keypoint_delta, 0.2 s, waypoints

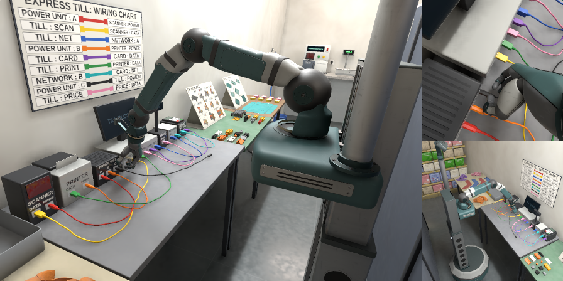R -337 498 939, -54 75 -38, 37 62 69, 9, tips 17 30 106, 18 64 108, 6 44 74. Base. Camera 1343, 2 36 93, 100 -5 0

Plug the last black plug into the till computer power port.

R507493500499497497502503504t500500500i500500500m500500500 B500500500
